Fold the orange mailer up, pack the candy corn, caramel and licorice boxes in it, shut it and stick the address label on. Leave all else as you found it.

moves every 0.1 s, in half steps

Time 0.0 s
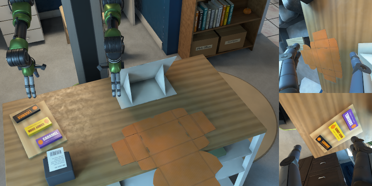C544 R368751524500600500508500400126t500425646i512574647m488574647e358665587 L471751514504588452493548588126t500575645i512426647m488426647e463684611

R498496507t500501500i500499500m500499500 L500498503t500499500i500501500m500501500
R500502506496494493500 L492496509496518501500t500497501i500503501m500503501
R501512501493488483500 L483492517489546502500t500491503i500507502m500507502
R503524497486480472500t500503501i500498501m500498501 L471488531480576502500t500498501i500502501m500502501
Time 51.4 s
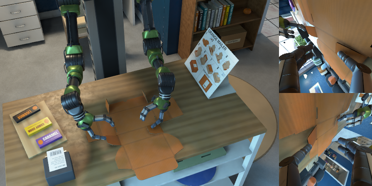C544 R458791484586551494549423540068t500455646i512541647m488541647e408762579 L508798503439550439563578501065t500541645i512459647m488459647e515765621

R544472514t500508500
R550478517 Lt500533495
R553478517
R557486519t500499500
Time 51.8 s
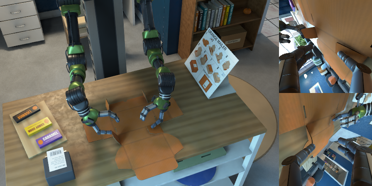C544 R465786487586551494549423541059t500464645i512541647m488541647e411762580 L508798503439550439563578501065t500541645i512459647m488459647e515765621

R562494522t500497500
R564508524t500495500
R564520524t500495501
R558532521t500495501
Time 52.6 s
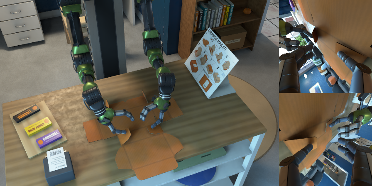C544 R483793493586550495548422540066t500458645i512541647m488541647e418765585 L508798503439550439563578501064t500541645i512459647m488459647e515765621

R515544505
R508538503
R504530502
R504526502
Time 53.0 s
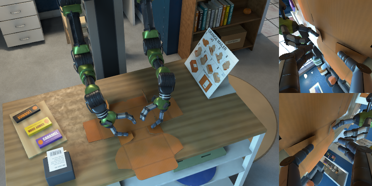C544 R484799494586550494548422541062t500461645i512541647m488541647e419765586 L508798503439550439563578501065t500541645i512459647m488459647e515765621

Rt500495501
Rt500492501 Lt500532496
Rt500490501
Rt500488501
Rt500487501
Rt500486501
Rt500485501
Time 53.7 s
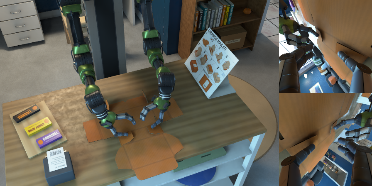C544 R484799493586550493548423541060t500464645i512541647m488541647e419765586 L508798503439550438563578501065t500542645i512459647m488459647e515765621

Rt500484501
Rt500483501 Lt500531496
R507514505t500482501 L504524502
R504490502t500482501 L504498502
R497464500t500481501 L507470502
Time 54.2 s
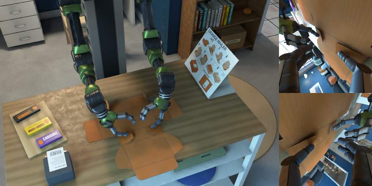C544 R484799494586550494548423541063t500460646i512541647m488541647e419765586 L508798503439550439563578501067t500544645i512459647m488459647e515765621

R479440492t500482500 L524448509
R457426485 L543434518t500520497
R429430477t500497499 L569434530t500506499
R410444473t500508500 L587444538499500501500t500484503
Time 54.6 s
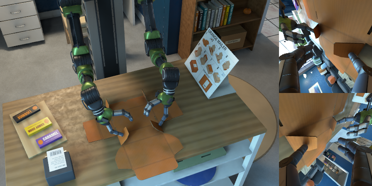C544 R479789491586550495548422540080t500443646i512541647m488541647e417764583 L515789505439551439562578502094t500570642i512459647m488459647e518765621

R411458472t500513500 L586458536t500475503
R428470479503504497500t500512500 L572470533t500477502
R457486500515526487500 L552486532500504500500
R479502521528552475500t500500499 L539500538500508500500t500494500
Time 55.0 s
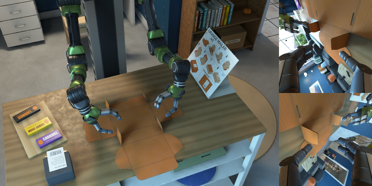C544 R466783487587548492548420536067t500457646i512541647m488541647e411763581 L527783511438550439562578502068t500545645i512459647m488459647e524765623

R493512541543576464500t500501500i500501500m500501500 L531512544500510500500
R500516548554590458500 L531516550500512500500
R505518551559594455500 L531518553500514500500
R508520549564596457500i500501500m500501500 L532522554500514500500
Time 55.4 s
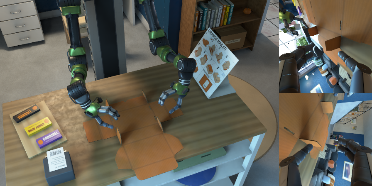C544 R465785493585535461535407490067t500457646i512541647m488541647e409774595 L533786518434550444562578498066t500543645i512459647m488459647e526768627

R513520545566596460500 L534522553500514500500
R514520543572596463500 L534522553500512500500
R519522542574594466500 L531520553500512500500
R521522542577594469500t500499500m500501500 L531520553500514500500
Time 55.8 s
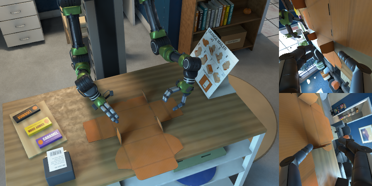C544 R467788500563541434495417445067t500458646i512542647m488542647e410780606 L538789527430550449562578493066t500543645i512459647m488459647e529770632

R526526544580592472500 L531520553500514500500
R530526543581592474500 L531520553500514500500
R533530543582590478500 L531520553500514500500
R538534543586588483500t500499500i500501500 L531520553500514500500
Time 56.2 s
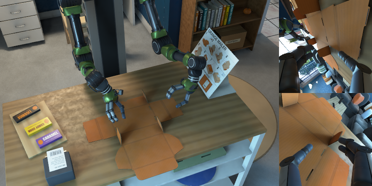C544 R471793507533566432449452429068t500457646i512542647m488542647e414780607 L543793536426550454561578488066t500543645i512459647m488459647e531772636

R540536545589586486500 L532520554500514500500
R543534542589584488500 L531520553500512500500
R543534542583576491500 L528518547500512500500
R539534538571566496500 L523514541500510500500
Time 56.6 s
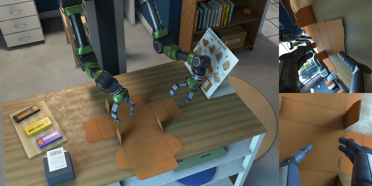C544 R478800514512592462415490448069t500456646i512542647m488542647e421775600 L549796545423550460560578483066t500543645i512459647m488459647e533773640

R525524528548542497500 L514510528
R512512516526522499500
hold
hold
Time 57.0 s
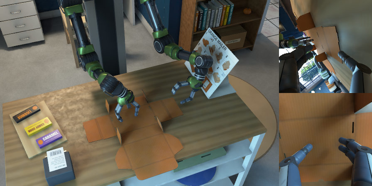C544 R482804518507598481407500464069t500456646i512542647m488542647e424772597 L551798548422550462559579482066t500543645i512459647m488459647e534774641

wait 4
R497498503
hold
hold
R496498501
hold
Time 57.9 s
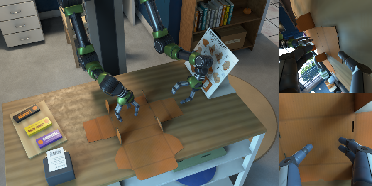C544 R481804518508598481407500464069t500456646i512542647m488542647e423772597 L551798548422550462559578482066t500543645i512459647m488459647e534774641

hold
hold
R500512500 L492508497
R500526500 L483516493500502500500
R500534500 L478518490
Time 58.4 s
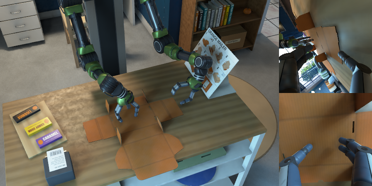C544 R481805518507598481407500464069t500456646i512542647m488542647e423772597 L550799548422550462559578482066t500543645i512459647m488459647e533774641

R500530500 L476512491
R499524501 L478506493
L482504495
L486502493
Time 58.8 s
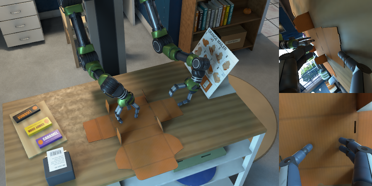C544 R481807518506598480407499464069t500456646i512542647m488543645e424772597 L547800547422550463559578481066t500542645i512459647m488459647e532774641

Rm500500502 L486502493
L488496495
Rt500499500m500499503 L488492495
L488484495
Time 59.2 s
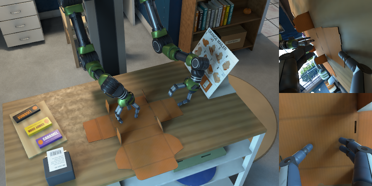C544 R482807518506598480406499465069t500457645i512542647m488544645e424772597 L546800547423551463560578482068t500544645i512459647m488459647e532774641

L489478494t500497501
Rm500499503 L489472494t500495501
Rt500498500m500499503 L486468493t500493501
L481466493
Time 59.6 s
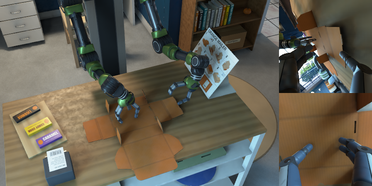C544 R482807518505598480406498465069t500457645i512542647m488543646e424772597 L546796546423551462560578482070t500547646i512459647m488459647e532774640

Rm500499503 L476466491t500492500
L469466490t500491500
L465468488t500491500
L461472486t500491500
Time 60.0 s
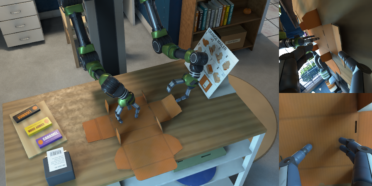C544 R482807518505598480406497465071t500455645i512542647m488545647e424772597 L543790545423551462561577482066t500543646i512459647m488459647e531773639

Rt500501500m500497502 L461476486
Rm500496502 L458482486
L457486487t500498500
Rm500495502 L468492491
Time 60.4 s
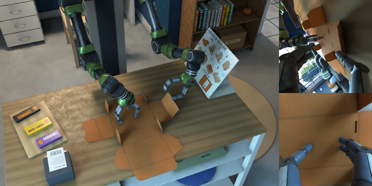C544 R481807518505598480406497465071t500455645i512542647m488545647e424772597 L537786543423551463560578481059t500536645i512459647m488459647e529773637

L482494495t500504500
Rt500501500 Lt500505500
Rm500496502 Lt500505500
hold
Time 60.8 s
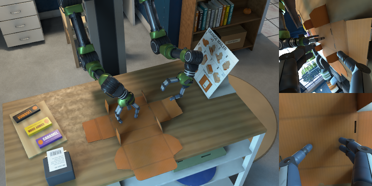C544 R481807518505598480406497465070t500456645i512542647m488544647e424772597 L535786542422550463559578481064t500541645i512459647m488459647e529773637

hold
Rm500495502 L522506507
L547514517
L567514534
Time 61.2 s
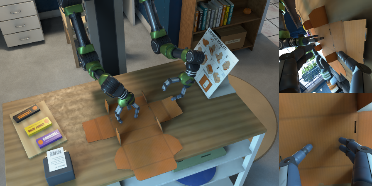C544 R481807518505598480406497465070t500456645i512542647m488544647e424772597 L538787543422550463559578481065t500542645i512459647m488459647e530773637

L571510544
L565510541
Rm500494502 L553512530501496501500t500499500i500501500m500501500
L531512510506474516500
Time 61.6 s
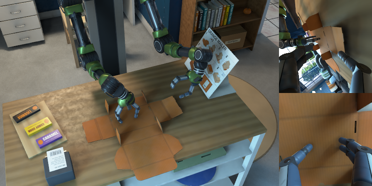C544 R481807518505598480406497465070t500456645i512542647m488544647e424772597 L550789550422550463559579482065t500542645i512459647m488459647e534773640

Rm500494501 L507506493514446531500
L486500478518422545500t500494500i500505500m500505500
Rt500499500m500493501 L474496470524408554500t500497500i500503500m500503500
L465492467528404558500t500495500i500504500m500504500
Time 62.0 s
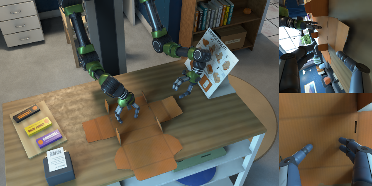C544 R481807518505598480406498465070t500456645i512542647m488544646e424772597 L550789547431538438542590509058t500538645i512463647m488463647e531777646

L460488466530402561500t500489499i500509499m500509499
Rm500493502 L453486462533402562500t500497500i500502500m500503500
L447484456536404562500t500492499i500507499m500507499
L443484451537404563500t500503500i500499500m500499500
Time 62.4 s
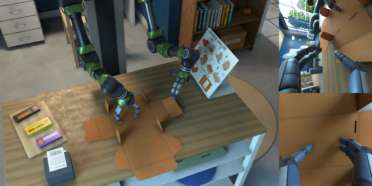C544 R481807518505598480406498465070t500456645i512542647m488544646e424772597 L543786540463533413494593537046t500531645i512468646m488468646e523781651

Rm500492502 L443486451540406563500t500501500i500500501m500501500
L446488451542406562500i500499501m500499501
Rt500500501 L450490453544408562500
L451492447547408562500t500495499i500504499m500504499
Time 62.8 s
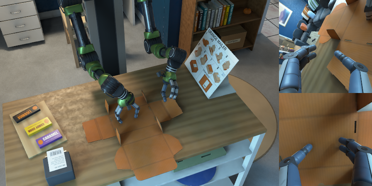C544 R481807518505598480406497465070t500456645i512542647m488544646e424772597 L535784531498547412441571539047t500532645i512468647m488468647e517781647

L450496440548410564500t500498501i500504500m500504500
L448498432551410561500t500497500i500504499m500504499
L449502427554412561500t500491498i500508498m500508498
Rm500492502 L454506426557412562500t500498500i500502500m500502500
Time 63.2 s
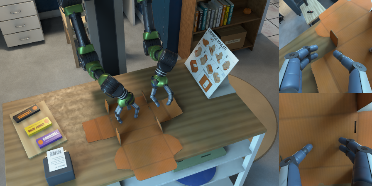C544 R481807518505598480407498465070t500456646i512542647m488543647e424772597 L527784521518574435407534513036t500527645i512474646m488474646e515773631

L460512428557414562500t500493498i500506499m500506499
Rt500500499 L467516430553422554500t500501501i500500501m500499501
Rm500492501 L474516437547436547500t500494499i500504499m500504499
Rt500501499 L484512458532458530500t500503502i500498501m500498501
